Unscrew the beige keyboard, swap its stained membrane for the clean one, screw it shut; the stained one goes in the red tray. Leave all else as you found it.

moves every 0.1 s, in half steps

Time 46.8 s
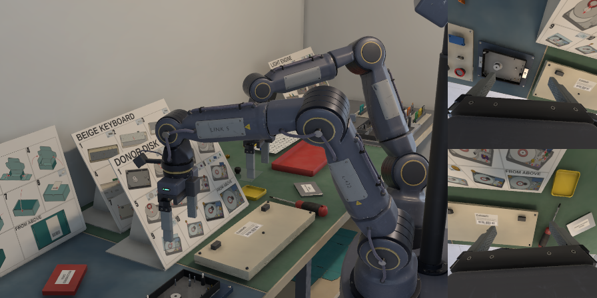C520 R521652621500600500538500592110e595578641 L473652537500600500538500592110e545580510

R502498501 L502498501
R502496501 L502496501
R503488499e498490499 L502488501e497490501
R503476499e498476499 L503476499e500476500
R502464501e497464501 L503464499e500464500
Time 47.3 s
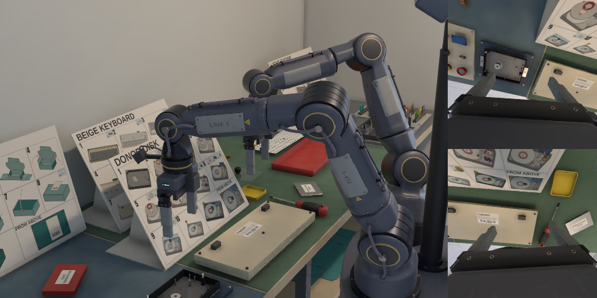C520 R521649621500600500538500592110e595575641 L473649537500600500538500592110e545578510

R502458501e499460502 L503456499e499460502
R502448501e500458500 L502446501e499458502
R504450500e501458498 L502448501e500460500
R503454499e500458500 L502454501e498460499
R502458501e497460501 L503460499e497460501
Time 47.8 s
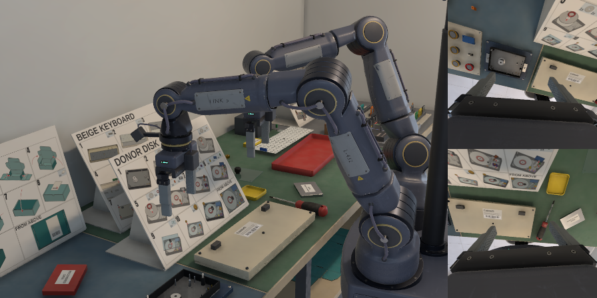C520 R521636621500600500538500592110e596564641 L472636537500600500538500592110e545567510

R502458501e497460501 L502458501e499458502
R502456501e498458499 L502454501e499458502
R502456501e498458499 L503454499e499458502
R502458501e498458499 L503458499e498458499
R503458499e497458501 L504458502e498458499
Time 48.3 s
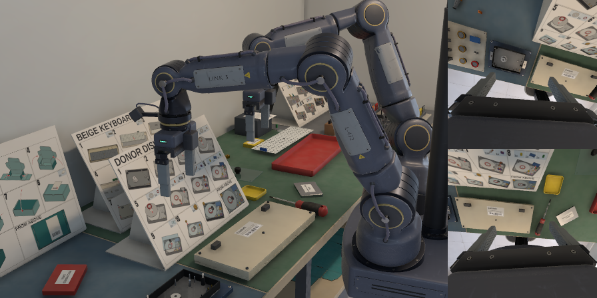C520 R521626621500600500538500592110e596553641 L472626537500600500538500592110e545556510

R503456499e497458501 L502456501e497458501
R502456501e498458499 L502456501e499458502
R502458501e498460499 L502458501e499460502
R503460499e497460501 L503460499e497460501
R503458499e497458501 L503458499e498458499
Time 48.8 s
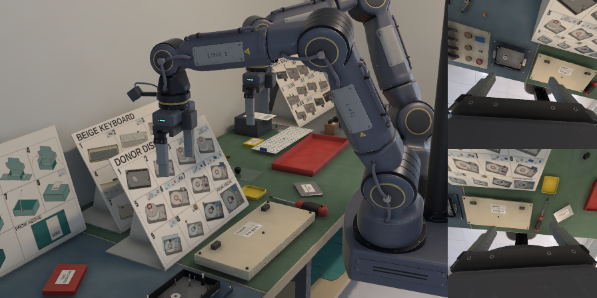C520 R521615621500600500538500592110e595542641 L472615537500600500538500592110e545545510

R502454501e498456499 L503454499e500456500
R502454501e498456499 L504454502e499456502
R504460502e497458501 L504458502e497458501
R504466500e497458501 L502464501e496458500
R503478499e497468501 L503476499e496468500
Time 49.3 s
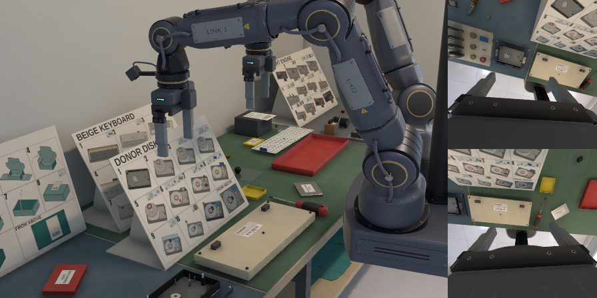C520 R521603621500600500538500592110e595530641 L472603537500600500538500592110e545533510

R502488501
R502496501
L502496501
hold
hold
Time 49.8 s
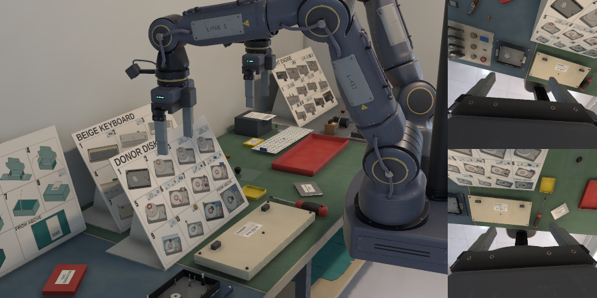C520 R521603621500600500538500592110e595528641 L472603537500600500538500592110e545531510

R515518505500482500460 L522484491502502505500
R526542510500460500460 L544468481504504511500
R536558513500442500460 L568452472508506517500
R540562514499432502460 L577444468509508522500
R537564515499426502460 L581440463512510526500
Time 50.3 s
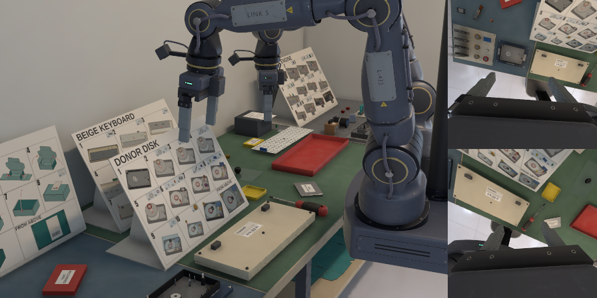C520 R528616624500600500494500600071e598529644 L486593531486599506543500590110e564526501

R537564515500424500461 L586436463512512526500
R534560512502424501500 L584438462513512524500
R532556511500426500500 L578442466512510521500
R532556513500424500500 L569450471509508518500
R531556514500424500500 L555460477507506512500
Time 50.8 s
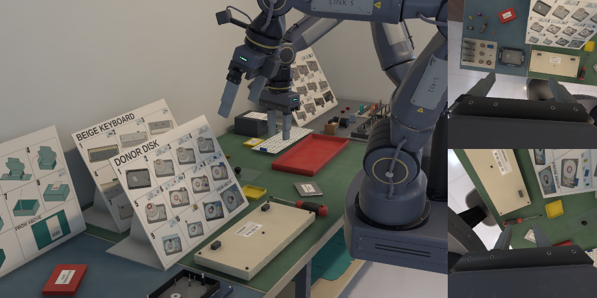C520 R537632627500600500431500572038e598531650 L506578522468593519551501586110e598529489

R530554512500424500500 L530478488
R530554512500426500500 L511492496
R530556512500426500500
R530556512500424500500
R531556510502424501500
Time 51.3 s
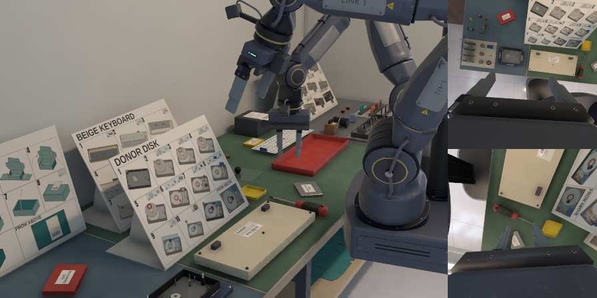C520 R544647630500600500401500511038e595535656 L509576521467592520552500586110e603531487

R532560511502424501500
R532560511500424500500
R530562512500426500500
R530570512500424500500
R528574511500428500500
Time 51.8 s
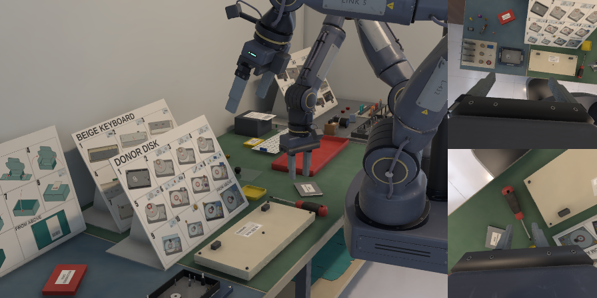C520 R552665633500600500417500444038e588542662 L509576521467592520552500586110e603531487

R523570508500444500500
R514558504499462502500
R508538502499480502500
R504516500
R502502501502500501500
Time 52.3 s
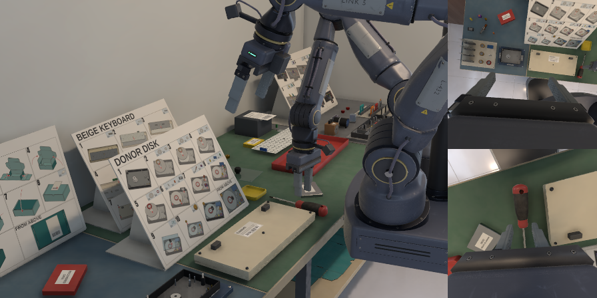C520 R554676634500600500433499426038e579550665 L509576521467592520552500586110e603531487

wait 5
R503498499 L504498500
hold
L504498500
L504498500
hold
R502504501
R500526500500502500500e479522508
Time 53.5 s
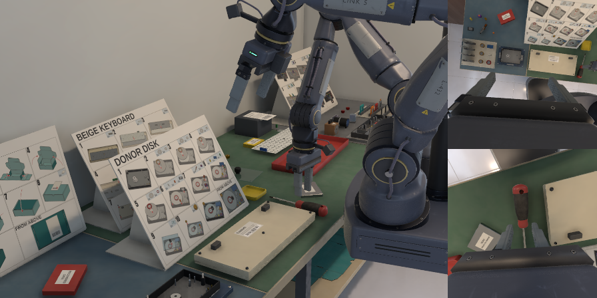C520 R554676634500600500433500426038e579550665 L509576521467592520552500586110e603531487

R500548500
R500552500
R500542500500500500500
R500524500
hold
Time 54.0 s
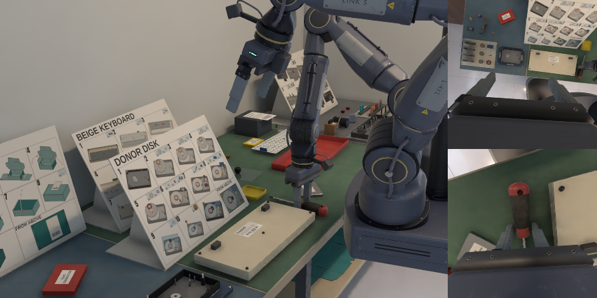C520 R554687634500600500432500427038e570559665 L509576521467592520552500586110e603531487

hold
R503498499500500500462
hold
hold
L503498499
hold
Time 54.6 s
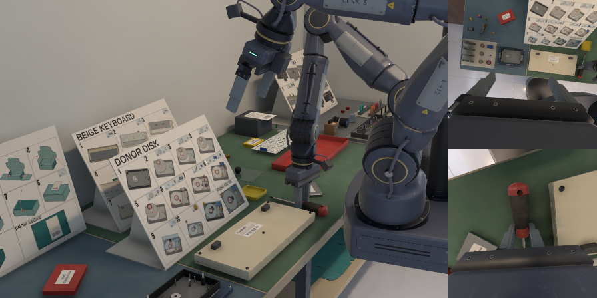C520 R554688634500600500432500427027e570559665 L509576521467592520552500586110e603531487

hold
R502498501
R502488501
R502478501
R503466499
R503460499
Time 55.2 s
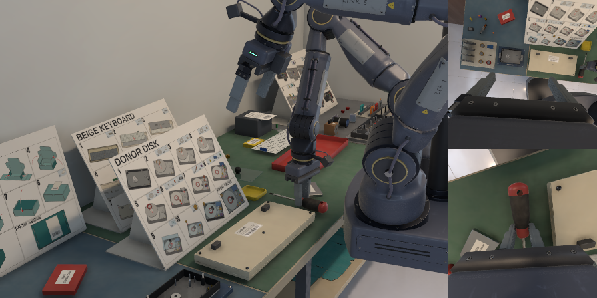C520 R554684634500600500432500427027e573556665 L509576521467592520552500586110e603531487

R501470498
hold
hold
hold
R503468499500502500500
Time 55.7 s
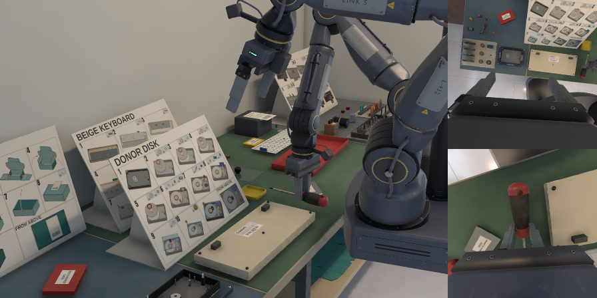C520 R554680634500600500432500427026e576553665 L509576521467592520552500586110e603531487

R500440496499506497500
R493428481494516493500
R482432463485528489500
R465426437476542484500
R453422416469554481500
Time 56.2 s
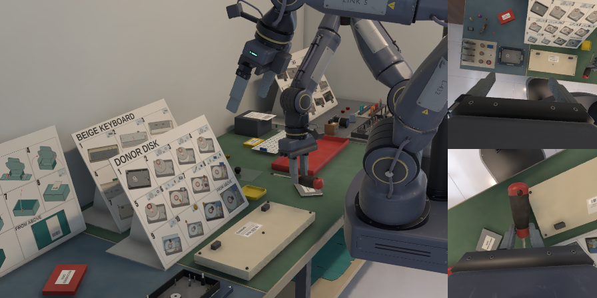C520 R550663627507599490419500442026e586546666 L509576521467592520552500586110e603531487

R444420398463562480500
R439424394458566485500 L503502504501500498460
R434426392456568490500 L502520529507500490460
R428426391455570497500 L500544562516500479460
R423426391455568501500 L498566590528500464460
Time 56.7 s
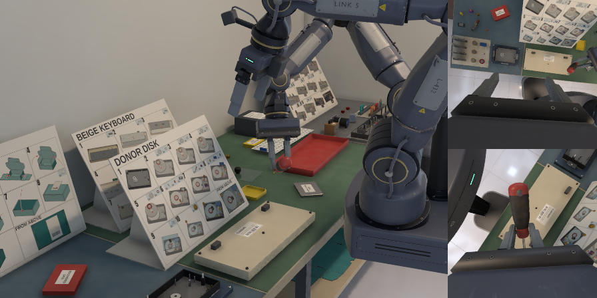C520 R535644602503589455400499492026e585547666 L509579525472593523551494586096e598529488

R424428394458564505500 L500576608536502453473
R433438407466552506500 L503582616539502445500
R448452427476538509500 L506580613540500444500
R471472458486522507500 L512580607537500449500
R493492488 L517576596529500461500
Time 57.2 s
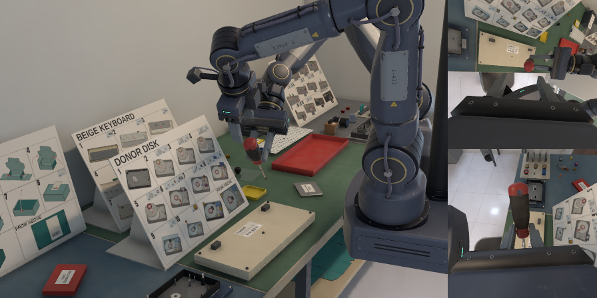C520 R517628578473571435408500538026e582546662 L509602556517582555536443574061e568525499

L526584590518500475500
L532588583
L532580568503500499500
L529568556
L521548541
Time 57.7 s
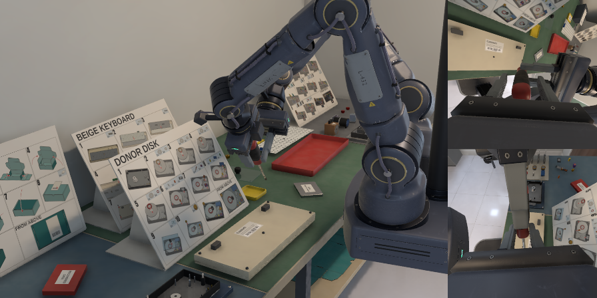C520 R517628578472571435408499539026e582546662 L516624576526575561529433569061e551529508

L512528526499500502460
L507514512499500502460
L505504503500500500460
hold
hold
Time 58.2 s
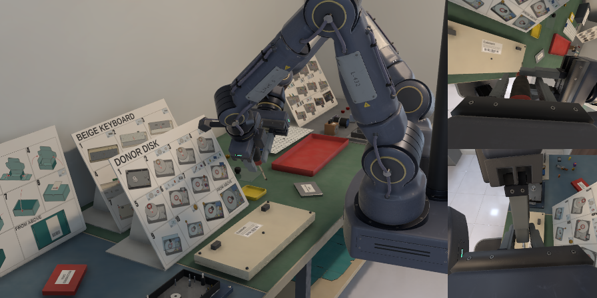C520 R517629578473571435408500539026e582546662 L517628579526575561529434569054e548529510

L502500501500500500460
L502500501500500500467
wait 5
R502498496500500500512
hold
hold
hold
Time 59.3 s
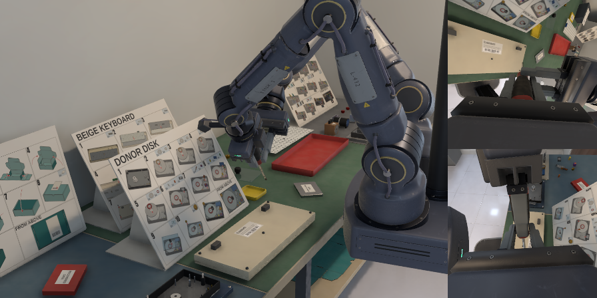C520 R517629578472571435408500539031e582546662 L517628579526575561529434569029e548530510

hold
hold
R507484512
R517460534
R528442557500506500500
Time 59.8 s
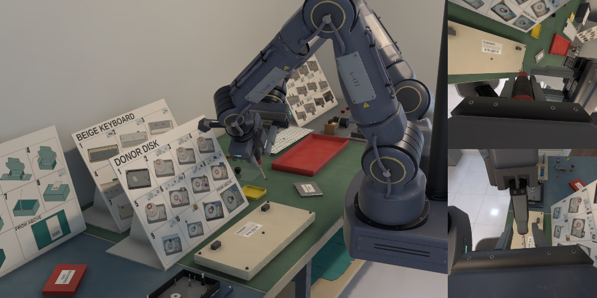C520 R519623582472571436408500539038e586544663 L517628580526575561529434569029e548530510

R535434572503516499500
R543432587506528496500 L506500501499512502500
R552436597510538493500 L512502499494532504500
R558438607511546492500 L514504498490552507500
R563442611511552490500 L517506497489568510500
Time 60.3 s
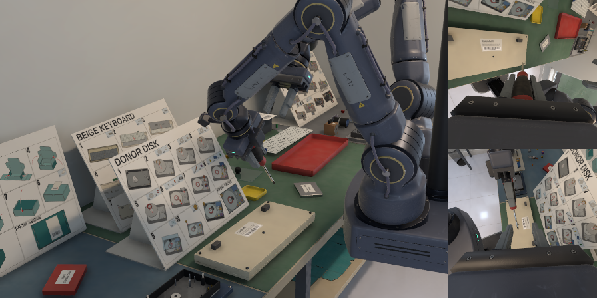C520 R531606608457577452425500567038e622529655 L519629580539579548549438561029e544531513

R565446612511556490500 L517508497488576512500
R568446614510560487500 L513508495489578515500
R568446614509560486500 L511506494491578515500
R570446615507560486500 L510506493494578517500
R572446615505560485500 L507506494496580518500
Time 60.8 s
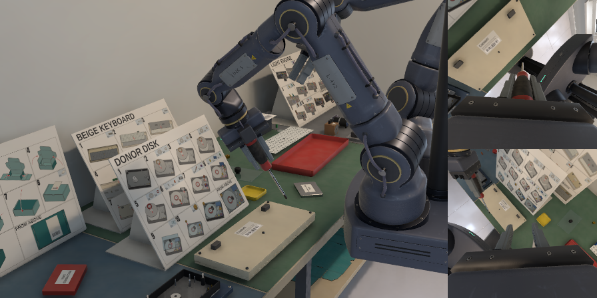C520 R547593635449584482466499594038e648524619 L522631578548587511585451520029e537534525

R574448614503558484500e505506418 L506506496498580519500
R576446615501558483500e488502437 L504506497502580519500
R576448611501554485500e478498461 L504506497505578518500
R571452604501546487500e475494484 L503504499506578516500
R564458590501536489500e474492499 L502504501508578515500
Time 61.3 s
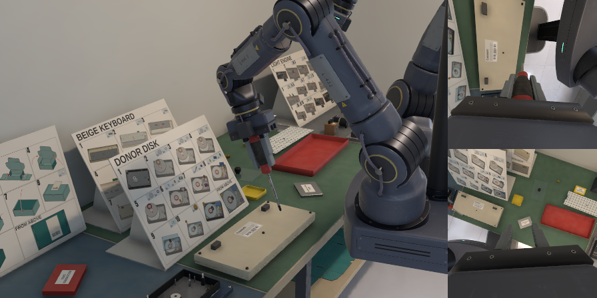C520 R566580664458591506514500599038e646524605 L523633578530594483582466454029e537535531

R544472561499524493500 L501506503511578514500
R520486527 L501506503514580513500
R506496505 L502506505515580509500
L504506506516580508500
L504506506515578505500
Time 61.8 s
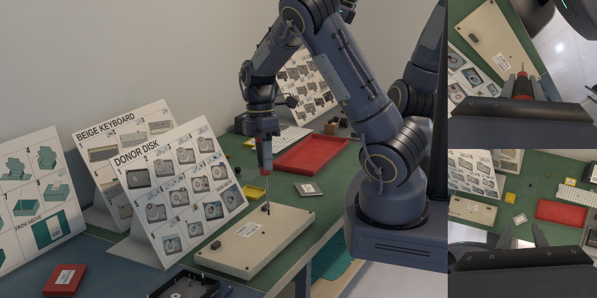C520 R572576672462592510524500597038e643524605 L523635580504598483525483405029e540533529

L506506507516580503500
L506506507518580500500
L507508508519580498500
L507514508515568496500
L505522504511550496500e489508490
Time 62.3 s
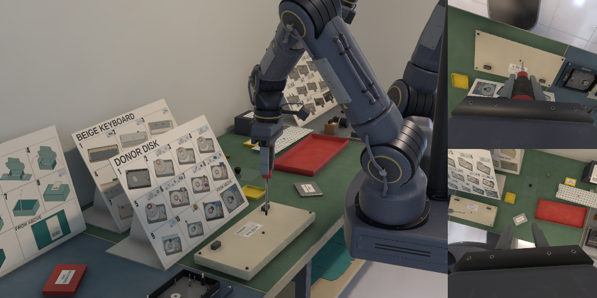C520 R572576672462592510524500597038e643524606 L524638582498600498458497409029e539533522

L502524501506530496500e489506499
L503516499504514497500
L503506499
hold
hold
hold
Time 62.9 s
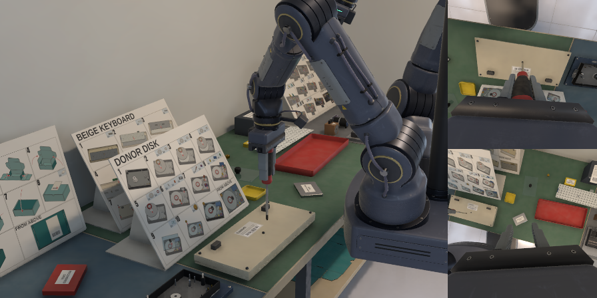C520 R571576672462592510524500597038e643524605 L524641582500600500450500414029e537534522

L494520504
L486540507
L489540506
L497526501
L501516498
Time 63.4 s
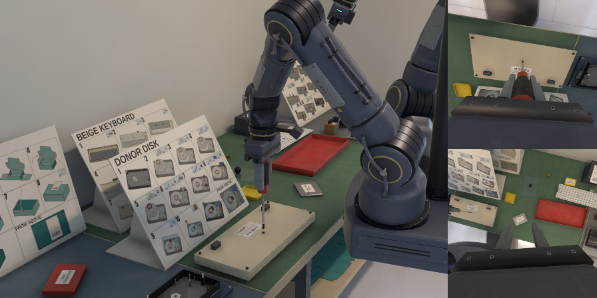C520 R571576672462592510524500597038e643524605 L522648583500600500450500413029e533538526

L503510499
L503508499
L503506499500492500500
L501504498500452500500
L501506498502406501500
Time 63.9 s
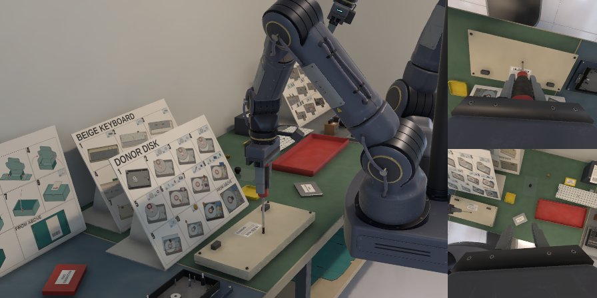C520 R572576672462592510524500597038e643523605 L522651583500600500463500407029e532538528

L501506498502384501500
L501506498500376500500
L502504496500376500500
L502504496500374500500
L502504496500378500500
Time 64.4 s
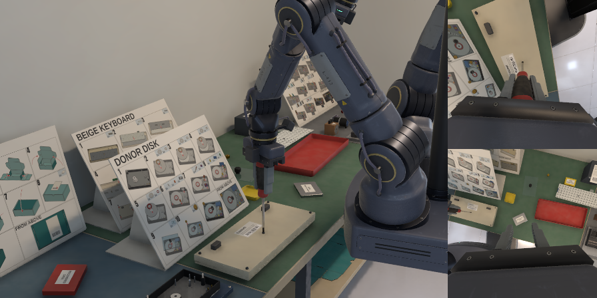C520 R572576672462592510524500597038e643524605 L522651583500600500565501424029e539534534

L502504496500378500500
L502502496500376500500
L504502497500376500500e534488536
L504502497500378500500
L504502497500376500500
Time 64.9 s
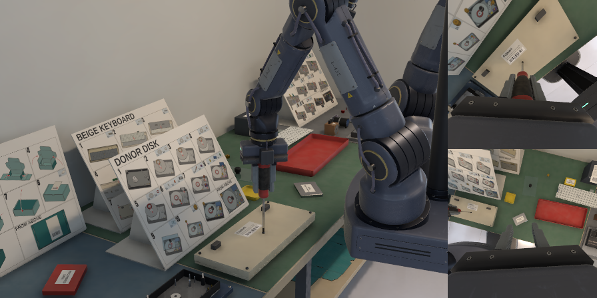C520 R572576672462592510524500597038e643524605 L522651583499600500597500525029e547531541

L504502497500376500500
L505502498500378500500
L504502500500376500500
L503502499500378500500
L503502499501376498500
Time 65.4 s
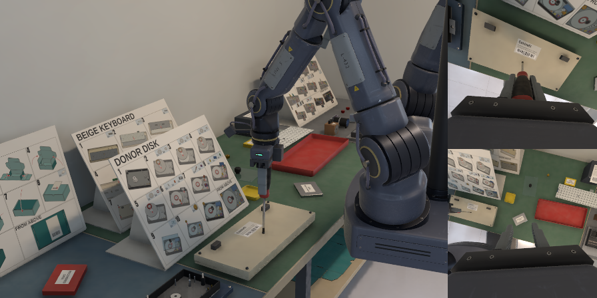C520 R572576672462592510524500597038e643524605 L522651583499600500519500598029e556529550

L503502499501376498500
L504502502500380500500
L504502502500376500500e544510552
L502502501500378500500
L502502501500384500500
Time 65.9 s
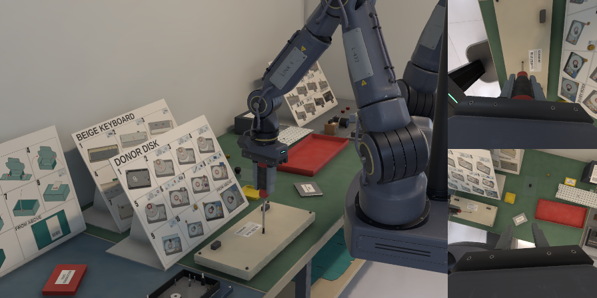C520 R572576672462592510524500597038e643524605 L522651583499600500420499560029e566531561

L502502501500426500500
L503502499500472500500
hold
hold
L501496498
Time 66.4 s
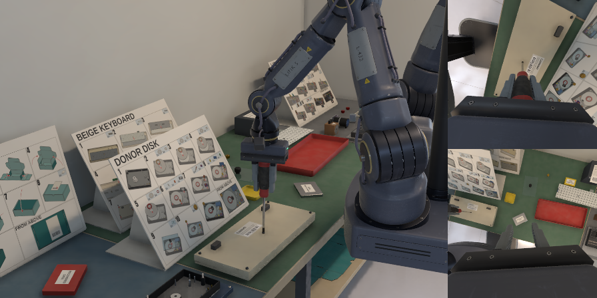C520 R572576672462592510524500597038e643524605 L522651583499600500405499530029e569532565

L501490498500510500500
L501490498500550500500
L504496497500594500500
L502498496500616500500
L502498496500624500500
